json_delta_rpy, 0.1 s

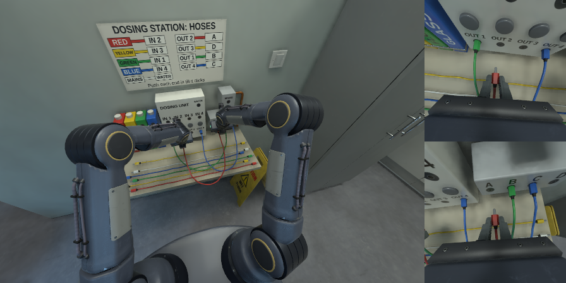R 628 -205 146, 50 -2 -86, -4 -100 0, 16. L 617 10 108, 50 2 -87, 3 -100 0, 16. Base. Camera 51 -20 706, 66 -17 -73, -25 -97 0

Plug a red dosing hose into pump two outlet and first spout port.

{"right": {"position": {"x": 9.2, "y": 0.7, "z": -2.4}, "rotation": {"roll": -0.1, "pitch": -0.4, "yaw": 0.6}, "grip": 0.00}, "left": {"position": {"x": 12.4, "y": -1.4, "z": -3.1}, "rotation": {"roll": -0.1, "pitch": -0.1, "yaw": -0.6}, "grip": 0.00}}
